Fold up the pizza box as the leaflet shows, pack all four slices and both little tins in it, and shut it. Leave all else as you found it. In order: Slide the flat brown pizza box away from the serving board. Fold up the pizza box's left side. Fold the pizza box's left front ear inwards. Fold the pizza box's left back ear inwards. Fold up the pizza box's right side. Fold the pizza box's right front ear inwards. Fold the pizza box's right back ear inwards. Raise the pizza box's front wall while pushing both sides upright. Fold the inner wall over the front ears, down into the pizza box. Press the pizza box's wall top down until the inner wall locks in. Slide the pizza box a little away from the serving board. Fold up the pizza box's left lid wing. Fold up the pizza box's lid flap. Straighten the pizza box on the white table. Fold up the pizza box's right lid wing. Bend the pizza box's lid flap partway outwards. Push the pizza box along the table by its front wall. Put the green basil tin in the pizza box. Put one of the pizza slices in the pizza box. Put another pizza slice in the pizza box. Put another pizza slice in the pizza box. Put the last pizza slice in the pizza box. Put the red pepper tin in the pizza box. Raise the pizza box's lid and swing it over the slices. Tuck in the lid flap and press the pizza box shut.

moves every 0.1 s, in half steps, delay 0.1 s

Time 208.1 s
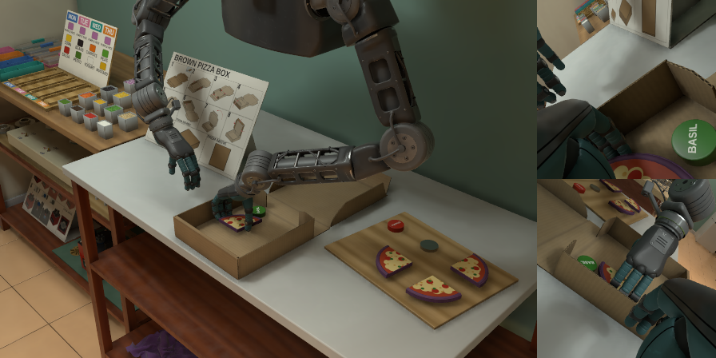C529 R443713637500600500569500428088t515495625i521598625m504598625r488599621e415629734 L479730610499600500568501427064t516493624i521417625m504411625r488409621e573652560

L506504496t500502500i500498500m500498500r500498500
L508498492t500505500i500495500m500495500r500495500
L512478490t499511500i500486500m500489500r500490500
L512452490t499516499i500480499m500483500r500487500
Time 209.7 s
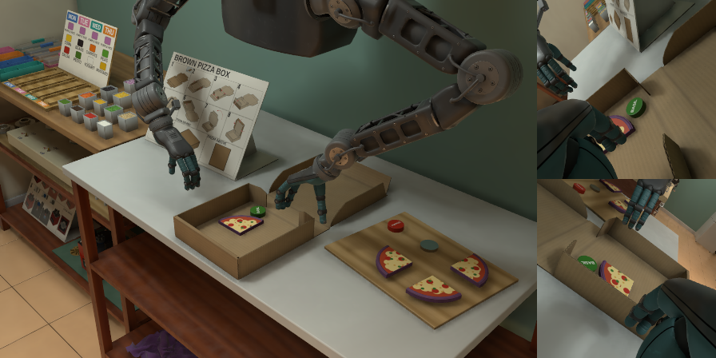C529 R443713638500600500569500428088t515495625i521598625m504598625r488599621e415628734 L524710589492599488574498432096t515511623i521396625m504395625r487395621e604608543

L592502456500510498500
L588506458500510496500
L590512458502512496500
L592518456504512494500e492462488
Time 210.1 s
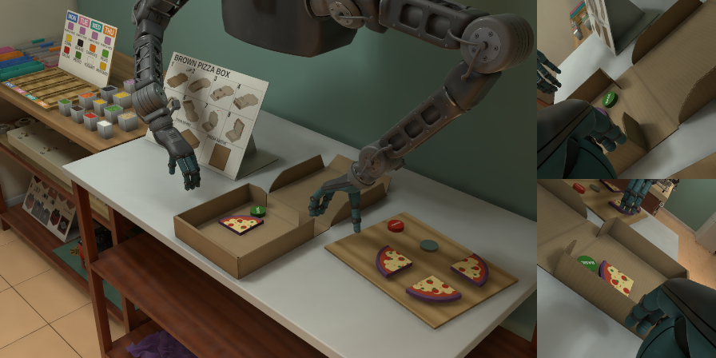C529 R443713638500600500569500428088t515495625i521598625m504598625r488599621e415629734 L543711580493599489568497427096t515511623i521396625m504395625r487395621e602589535

L594526456506512494500
L592532456510510492500
L590536456512510492500
L586536458510510490500
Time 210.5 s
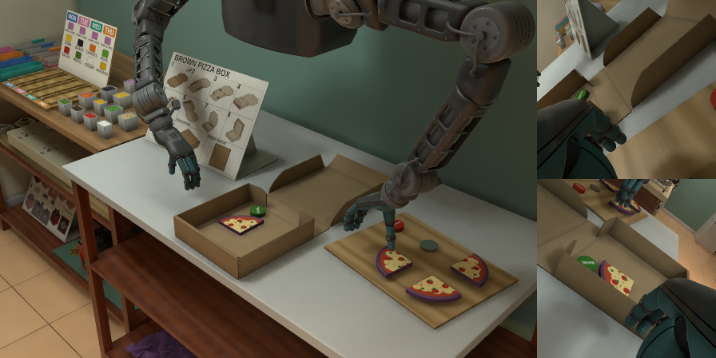C529 R443713638500600500569500428088t515495625i521598625m504598625r488599621e415629734 L563717571496600496561499421096t515511623i521396625m504395625r487395621e600584534

L560526472506506492500
hold
L502502500
L498500500500500500500
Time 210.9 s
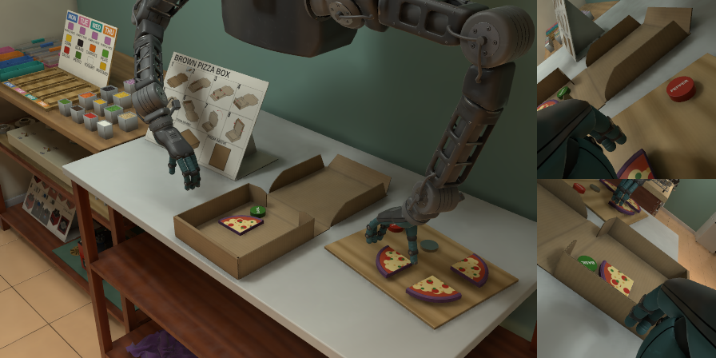C529 R443713638500600500569500428088t515495625i521598625m504598625r488599621e415629734 L574721566500600500558500419096t515511623i521396625m504395625r487395621e601586534

L500500500
Lt500495501i500503501m500504500r500504500
L500510502t500492501i500508501m500505500r500506500
L500522502m500505500
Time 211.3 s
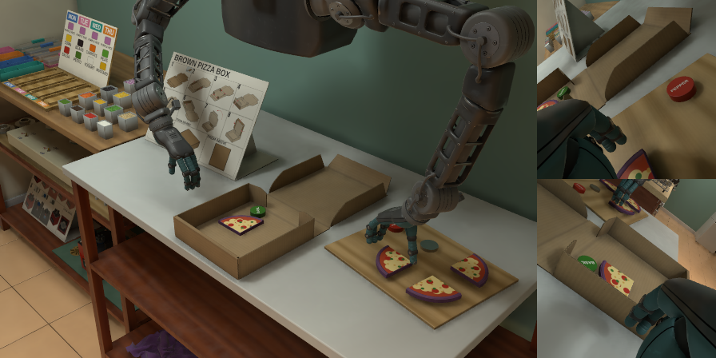C529 R443713637500600500569500428088t515495625i521598625m504598625r488599621e415629734 L574721566500600500558500419096t515508624i521398625m504398625r488397621e601586534

L500528502500502500500t500495500m500505500r500506500
L500528500t500496500i500503500m500505500r500506500
L498520498t500496500i500504500m499505500r500506500
L500508500t499500500i500499500m499505500r500506500
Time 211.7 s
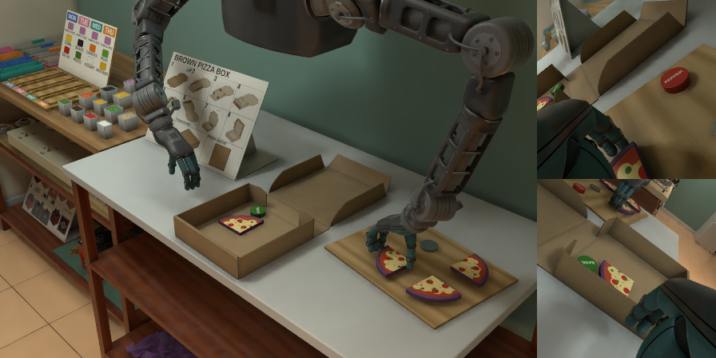C529 R443713637500600500569500428088t515495625i521598625m504598625r488599621e415629734 L574727566500600500558500418082t515501624i521405626m504404625r488405621e603592537

Lt500501500m500505500r500506500
Lm500505500r500506500
Lm500505500r500506500
Li500499500m500501500r500505500
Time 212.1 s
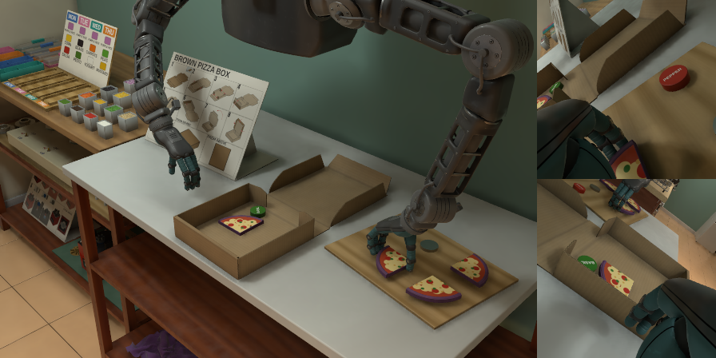C529 R443713638500600500569500428088t515495625i521598625m504598625r488599621e415629734 L574728566500600500558500418081t515502624i521403626m504409625r488412621e603593537

Lt500494501i500502500r500498500
Lt500489501i500505501m500501500
hold
Lm500504500
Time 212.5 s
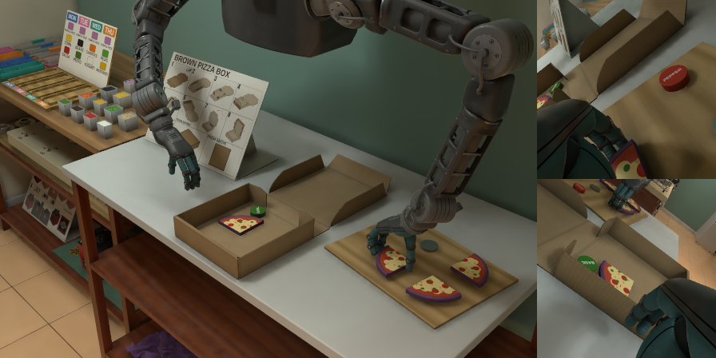C529 R443713637500600500569500428088t515495625i521598625m504598625r488599621e415629734 L574728566500600500558500418078t515499625i521405626m504409625r488412621e603593537

Lt500494501
Li500504500
L498484500
L494462502t500494500m500504500
L470454508496498504500
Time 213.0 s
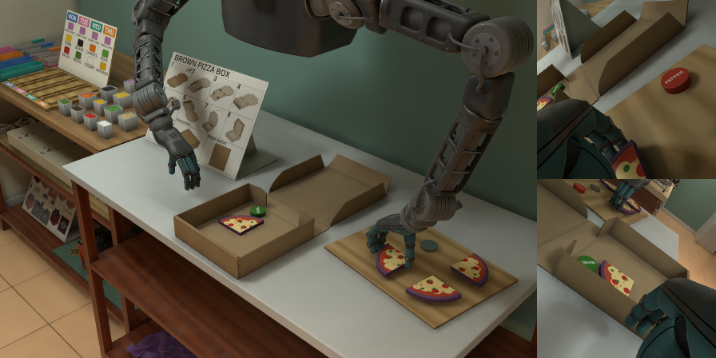C529 R443713638500600500569500428088t515495625i521598625m504598625r488599621e415629734 L573725567500600500558500418075t515498625i521406626m504410625r488411621e603591536

L440458520492494508500
L418462530490492510500t499493500i500503500m500504499r500501500
L410464534490492510500
L406468532490490510500i500504500m500505499r500502500
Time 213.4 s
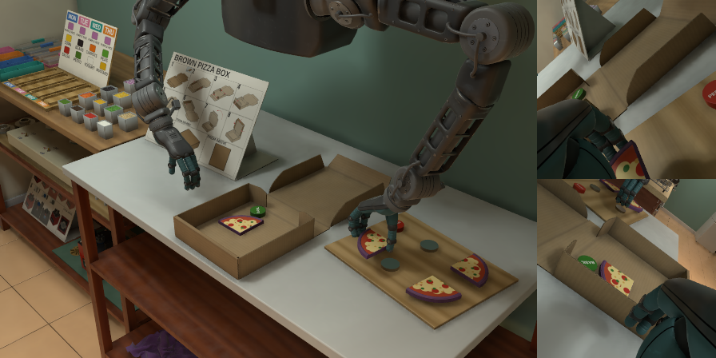C529 R443713638500600500569500428088t515495625i521598625m504598625r488599621e415629734 L560716571495600494561498421074t515497625i521407626m504411625r488412621e600584534

L404474532490488510500
L422484526492490506500t500492500i500504500r500502500
L444492518496492504500
L458496514498494502500
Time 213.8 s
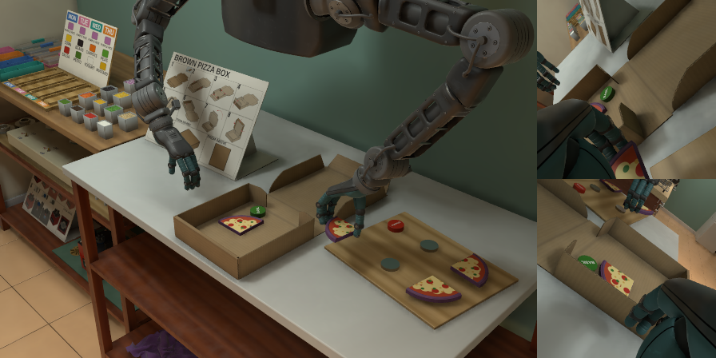C529 R443713638500600500569500428088t515495625i521598625m504598625r488599621e415629734 L542711577490599487567497426072t515497625i521408625m504412625r488414621e601587534

L460496512498494502500i500504501m500505500r500501500
L462496512500496502500
L448498514500494504500t500492500i500505500m500506500r500502500e520542528
L424500524498490504500e526572546
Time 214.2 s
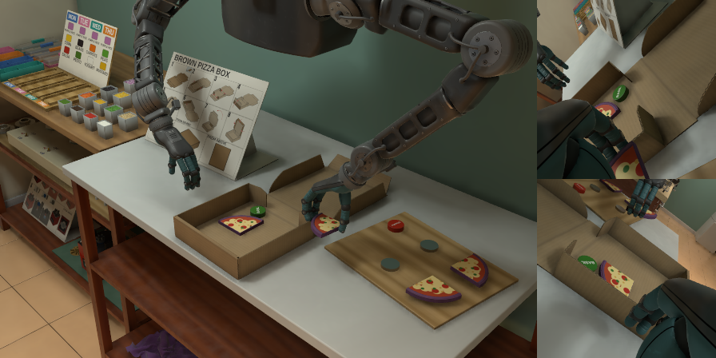C529 R443713638500600500569500428088t515495625i521598625m504598625r488599621e415629734 L534710579489598485570497429070t515496625i521409626m504413625r488415621e602592536

L404502536500486502500e524600560
L392504534502488502500e508612558
L398504530504492500500
L400504532506496498500
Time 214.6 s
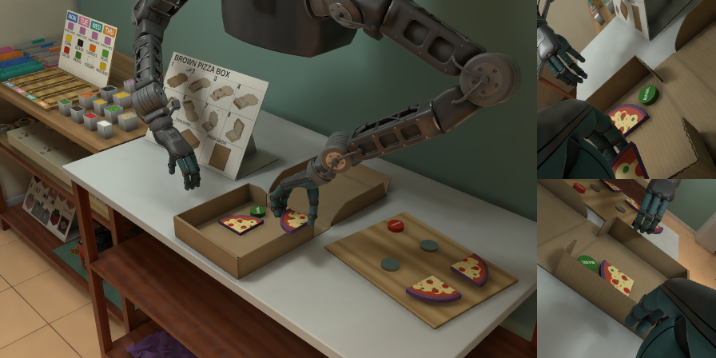C529 R443713637500600500569500428088t515495625i521598625m504598625r488599621e415629734 L514711585489598485576498435069t515495624i521410625m504414625r488416621e606611547

L398504534508498498500
L396504532508502496500
L400506530508506494500t500491500i500504501m500505500r500502500
L398506530510510492500
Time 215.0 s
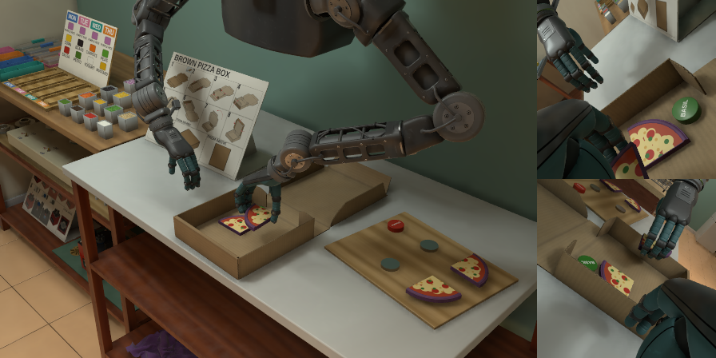C529 R443713638500600500569500428088t515495625i521598625m504598625r488599621e415629734 L492712592492599490576500435068t515495624i521410625m504414625r488416621e597634555

L398506530512512490500
L398504530512516490500
L422502524510514492500
L462500512
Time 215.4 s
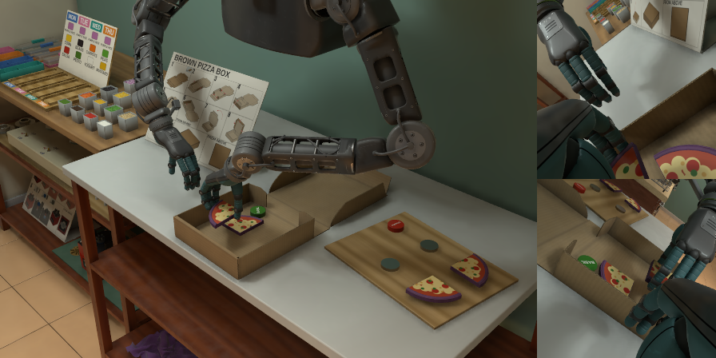C529 R443713638500600500569500428088t515495625i521598625m504598625r488599621e415629734 L471713599499600499569500428067t515494624i521411626m504415626r488418621e575650558

L494500502
hold
hold
hold
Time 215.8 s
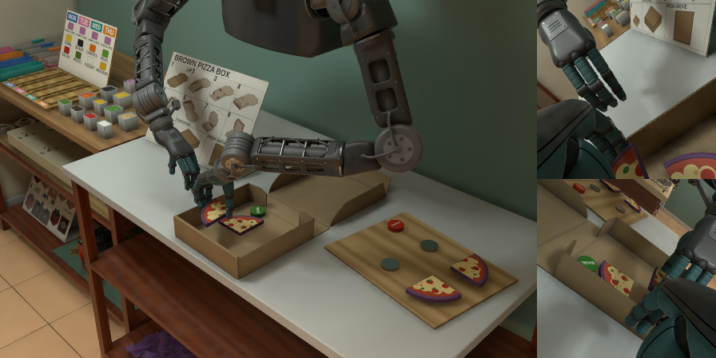C529 R443713637500600500569500428088t515495625i521598625m504598625r488599621e415629734 L468713600500600500568500427067t515494624i521411626m504415626r488418621e569653559

hold
hold
hold
L502536500e498506514
L502568502
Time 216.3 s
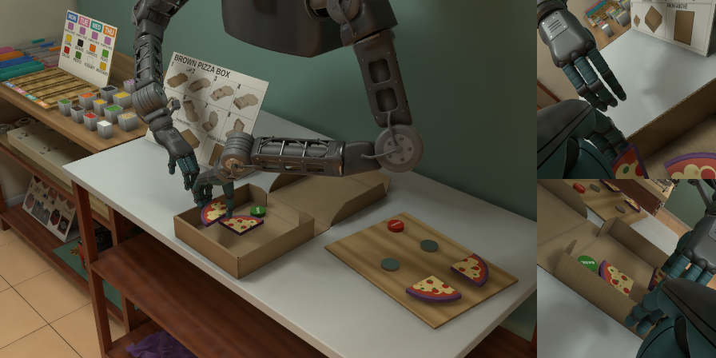C529 R443713637500600500569500428088t515495625i521598625m504598625r488599621e415629734 L468714600500600500568500427066t515494624i521411626m504415626r488418621e569653559

L502572504
L500558502
L500542500
L500528502
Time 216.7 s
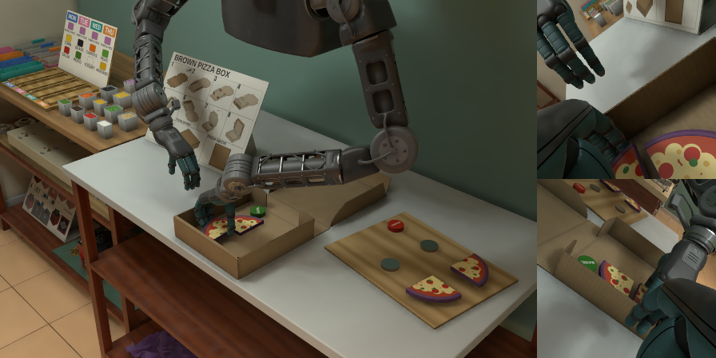C529 R443713637500600500569500428088t515495625i521598625m504598625r488599621e415629734 L469728600500600500568500427066t515494624i521411626m504415626r488418621e567655562

L500514500
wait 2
Lt500496500i500502500m500502500
L504506498t499500500i500499500m500500501
L506504494t500502500i500498500m500498500r500498500
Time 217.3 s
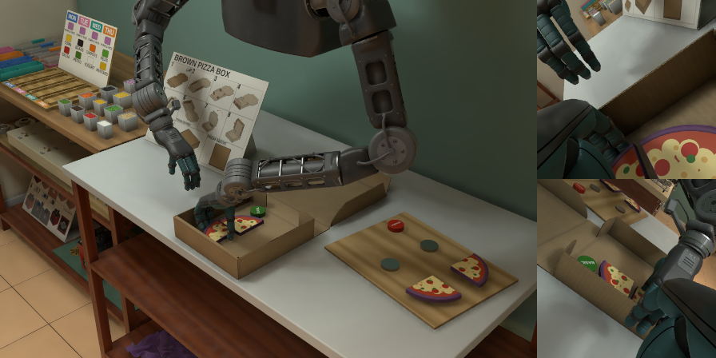C529 R443713637500600500569500428088t515495625i521598625m504598625r488599621e415629734 L468730600499600501568501427066t515494624i521411626m504416625r488418621e567655563

L508498492t500504500i500495500m500495500r500495500
L510476490t500511500i500490500m500486500r500483500
L510450490t500514499i500487498m500479499r500479500
L512426490m500485500
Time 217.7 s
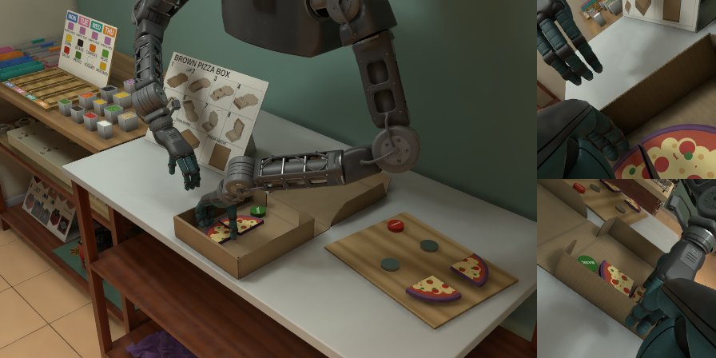C529 R443713638500600500569500428088t515495625i521598625m504598625r488599621e415629734 L470726599499600500568501427084t515503625i521402626m504406626r488406622e568654562

L522420490498500500500i500496499m500494500
L552442484494498504500
L584472478492496506500
L604490472490496508500m500501500
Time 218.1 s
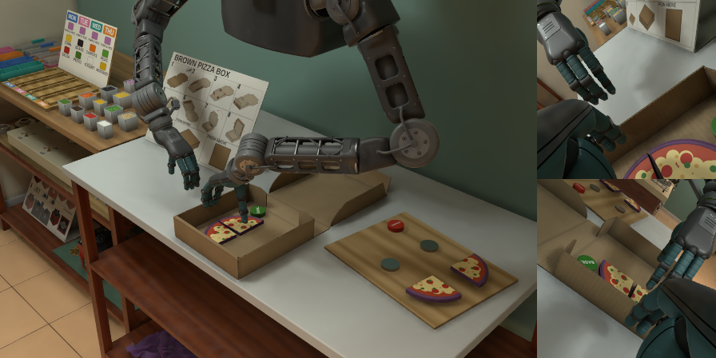C529 R443713638500600500569500428088t515495625i521598625m504598625r488599621e415629734 L478713596498600497569500428096t515511623i521396625m504395625r488395621e576649557

L608496470490496508500
L606498470492498506500
L606496470492500502500
L606496468492502500500
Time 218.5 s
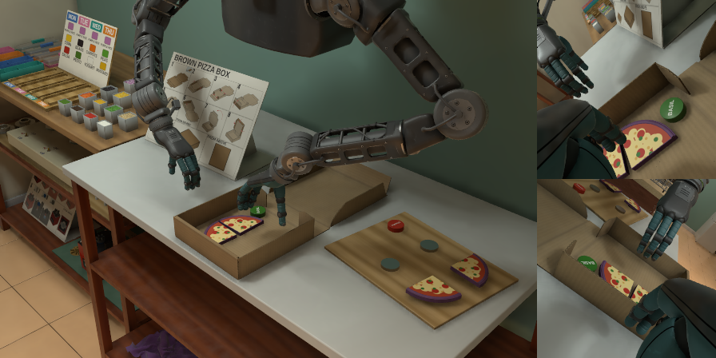C529 R443713638500600500569500428088t515495625i521598625m504598625r488599621e415628734 L501712590493599491570499429096t515510623i521396625m504396625r488395621e596630551

L606496468492504500500
L606498468494506498500
L604496468494508498500
L604496468496508496500
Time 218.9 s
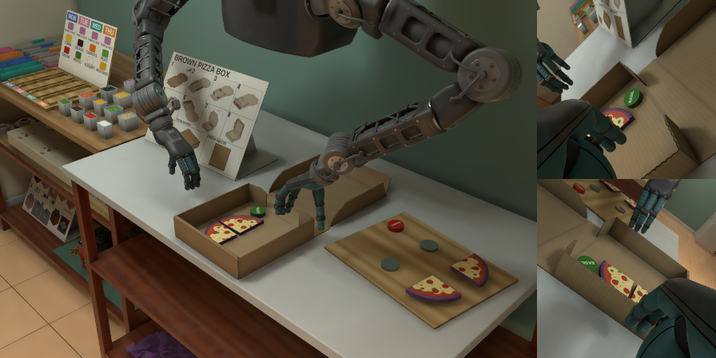C529 R443713638500600500569500428088t515495625i521598625m504598625r488599621e415628734 L523711583493599486568495427096t515510623i521396625m504396625r488395621e604607542

L606496468498510494500
L606498468500510494500
L606498468500510494500
L606498468502510494500
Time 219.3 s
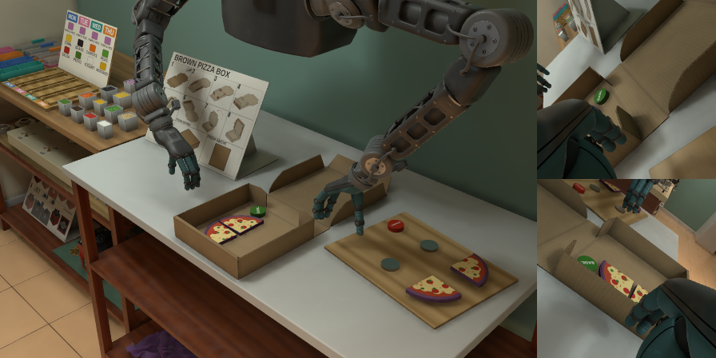C529 R443713637500600500569500428088t515495625i521598625m504598625r488599621e415629734 L546710576495599485562492422096t515510623i521396625m504396625r488395621e601586534

L604498468504510494500
L604502468506510494500e468464478
L604506466508508494500e478478486
L606512468508506496500e486492490
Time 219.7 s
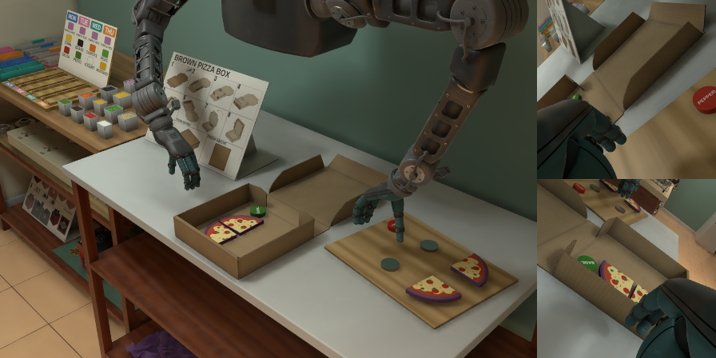C529 R443713637500600500569500428088t515495625i521598625m504598625r488599621e415628734 L568710569498599489556492418096t515510623i521396625m504396625r488395621e594575529

L604516466508504496500e496506496
L602522466506502496500e506518502
L602524468506500498500e512528506
L602526468506496498500e526536516
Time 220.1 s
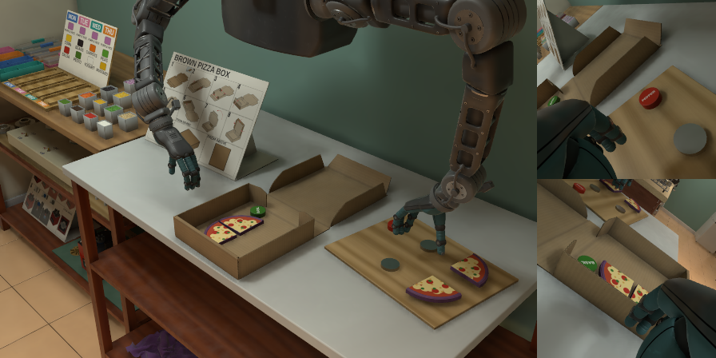C529 R443713637500600500569500428088t515495625i521598625m504598625r488599621e415629734 L591714562500600495554496416096t515510623i521396625m504396625r488395621e593576528

L602528466506496498500e538538526
L600528468506494500500
L594528470504494500500
L560516480502496500500
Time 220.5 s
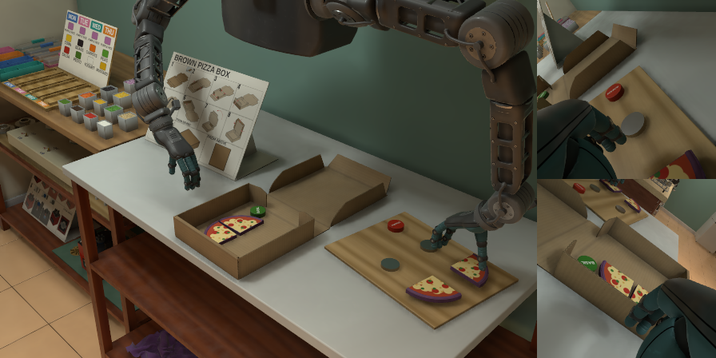C529 R443713638500600500569500428088t515495625i521598625m504598625r488599621e415628734 L612720556500600500557500418096t515510623i521396625m504396625r488395621e600585533

hold
L500502498
hold
L500502500t500491501i500506501m500505500r500506500
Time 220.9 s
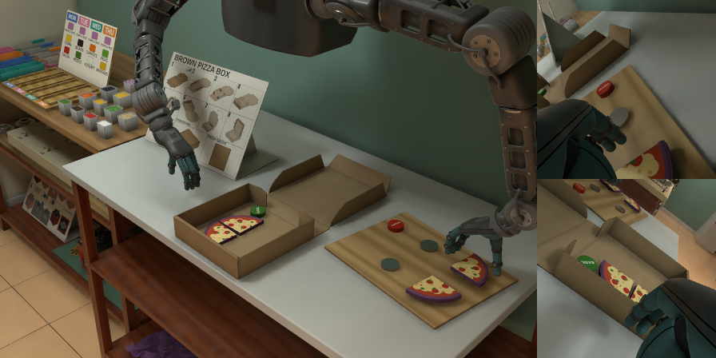C529 R443713637500600500569500428088t515495625i521598625m504598625r488599621e415628734 L618721554500600500558501419096t515510623i521396625m504396625r488395621e603589536

L498512498i500507501
L498524498i500506501m500505500r500505500
L498530500500502500500t500495500i500504500m500505500r500506500
L498528500t500495500i500503500m500505500r500506500
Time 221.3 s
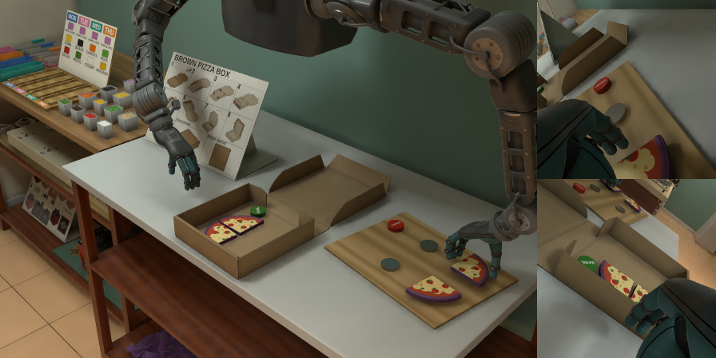C529 R443713638500600500569500428088t515495625i521598625m504598625r488599621e415628734 L617724554500600500558500418084t515502624i521403626m504401625r488401621e604591538

L498518498t500495500i500503500m500505500r500506500
Lt500495500i500503500m500505500r500506500
Lt500495500i500503500m500505500r500506500
Lt499500500i500503500m500505500r500500501
